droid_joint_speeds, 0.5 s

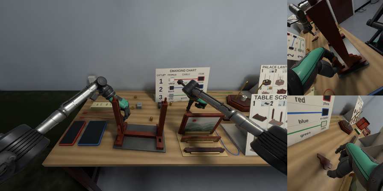R joints 65 34 -58 70 23 -95 95, 629 -327 875, 4 -1 -100, 35 -94 2, 47, tips 15 4 124, 15 89 126, 6 43 74, -10 40 66, -21 39 60. L joints 64 28 -49 66 92 -92 -62, 524 119 895, -19 2 -98, 9 100 0, 7, tips 15 -35 124, 24 -56 125, 7 -56 126, -10 -42 56, -22 -42 51. Torso joints 264. Base. Head 0 30. Camera 137 0 1334, 81 0 -59, 0 -100 0

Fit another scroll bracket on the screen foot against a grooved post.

[0.00, 0.00, 0.00, 0.00, 0.00, 0.00, 0.00, 0.51, 0.000, 0.000, 0.000, 0.000, 0.000, 0.000, 0.000, 0.000, 0.000, 0.000, 0.000, 0.000, 0.000, 0.000, 0.000, -0.04, 0.02, 0.01, 0.04, 0.02, -0.01, -0.01, 1.00, 0.000, 0.000, 0.000, 0.000, 0.000, 0.000, 0.000, 0.000, 0.000, 0.000, 0.000, 0.000, 0.000, 0.000, 0.000, 0.000, 0.000, 0.000, 0.000, 0.00, 0.00]
